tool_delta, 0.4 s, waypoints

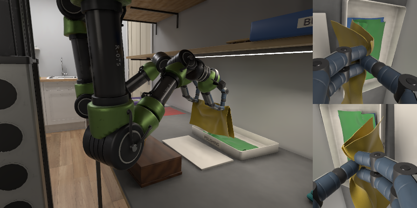R 240 156 716, 46 87 21, -79 50 -35, 0, tips 0 -16 143, 12 -4 143, -12 -4 145. L 182 149 874, 45 87 21, 79 -50 35, 0, tips 0 3 144, 12 -6 146, -12 -8 145. Base. Camera 1147, 0 20 98, 100 -1 0

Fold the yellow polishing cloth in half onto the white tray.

R498500500500500500500t500517492i500489493m500486491 L501500500500500500500t500479486i500519490m500516492 B501494500
